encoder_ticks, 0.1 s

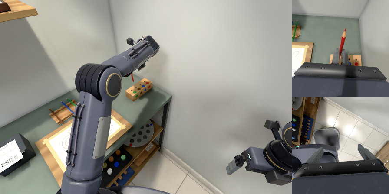R joints -16 -21 -8 126 -23 80 13, 241 -271 165, 0 0 -100, 0 -100 0, 110. L joints -22 49 -14 52 -48 73 79, 676 233 195, 34 53 -78, 84 -54 0, 6. Torso joints 450. Base. Camera 52 16 627, 69 14 -71, 20 -98 0
1868,1804,1955,3477,1783,2954,2199,110,1802,2606,1894,2643,1504,2881,2945,6,450,0,0,2048

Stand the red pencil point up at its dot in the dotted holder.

1868,1805,1953,3480,1783,2950,2199,110,1779,2599,1927,2702,1447,2789,2916,5,452,0,0,2048
